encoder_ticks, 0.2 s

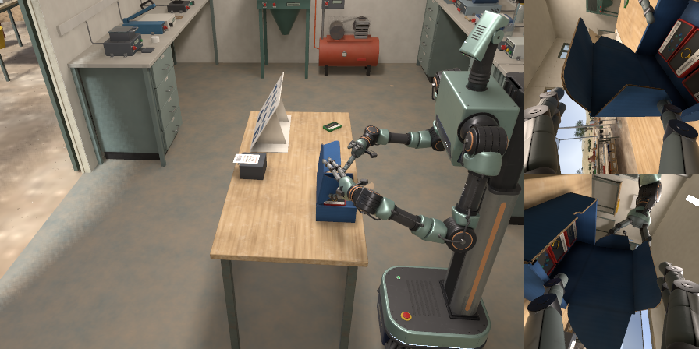R joints -14 17 113 98 -55 -94, 454 -97 954, 49 87 -4, -22 17 96, 126, tips 0 -73 147, 12 74 147, -12 74 147. L joints 2 15 114 76 -61 -51, 531 103 998, 53 -82 -20, -15 14 -98, 126, tips 0 75 146, 12 -74 147, -12 -74 146. Torso joints 700. Base. Camera 604 1485 1955, 11 -82 -56, -99 -11 -4
1890,2241,3338,3163,1423,980,126,0,-73,147,12,74,147,-12,74,147,2069,2217,3340,2912,1350,1473,126,0,75,146,12,-74,147,-12,-74,146,700,0,0,2048

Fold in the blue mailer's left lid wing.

1888,2241,3327,3161,1420,981,126,0,-94,135,12,73,147,-12,74,147,2054,2190,3351,2903,1345,1435,126,0,75,145,12,-75,147,-12,-74,146,699,0,0,2048
